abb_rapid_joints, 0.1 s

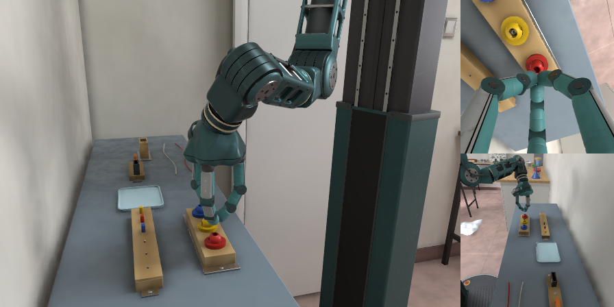R joints -32 14 87 -41 -108 -86, 426 135 81, 0 0 -100, -30 95 0, 1, tips 0 -8 152, 7 4 152, -9 5 152. Torso joints 833. Camera 668 640 347, -45 -85 -28, -88 47 1
MoveAbsJ [-32.0,14.2,87.1,-40.7,-107.7,-86.2], vmax, fine, tool0;
g_MoveTo 1.2;
Set_thumb [0.0,-8.1,152.1];
Set_index [7.3,4.2,152.4];
Set_middle [-8.8,5.1,152.4];
Set_torso [832.5];

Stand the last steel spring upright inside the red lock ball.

MoveAbsJ [-32.0,14.2,86.0,-40.5,-106.9,-85.5], vmax, fine, tool0;
g_MoveTo 0.0;
Set_thumb [0.0,-3.5,149.7];
Set_index [2.2,1.2,149.5];
Set_middle [-2.2,1.3,148.7];
